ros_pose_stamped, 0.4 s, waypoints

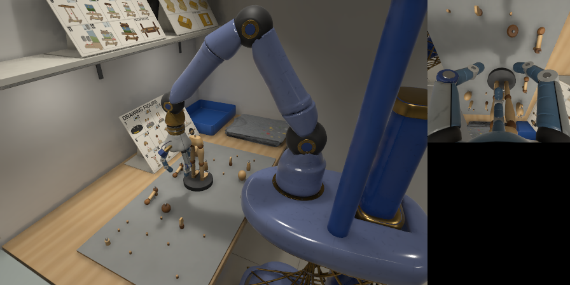R 462 53 975, -2 0 -100, 85 -53 -1, 59, tips 0 -37 147, 32 19 146, -33 19 147. Base. Camera 44 690 1514, 35 -79 -50, -92 -40 -3
pose: {position: {x: 0.4621, y: 0.0535, z: 0.9752}, orientation: {x: -0.874, y: -0.485, z: 0.007, w: 0.004}}
gripper: {position: 0.0593}
thumb: {thumb_x: 0.0000, thumb_y: -0.0375, thumb_z: 0.1465}
index: {index_x: 0.0325, index_y: 0.0187, index_z: 0.1462}
middle: {middle_x: -0.0329, middle_y: 0.0188, middle_z: 0.1467}
base: {forward: 0.0000, left: 0.0000, turn_left: 0.000}

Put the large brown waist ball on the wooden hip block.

pose: {position: {x: 0.5074, y: 0.1187, z: 0.8658}, orientation: {x: -0.868, y: -0.496, z: -0.004, w: 0.002}}
gripper: {position: 0.0589}
thumb: {thumb_x: 0.0000, thumb_y: -0.0367, thumb_z: 0.1465}
index: {index_x: 0.0319, index_y: 0.0186, index_z: 0.1469}
middle: {middle_x: -0.0323, middle_y: 0.0185, middle_z: 0.1465}
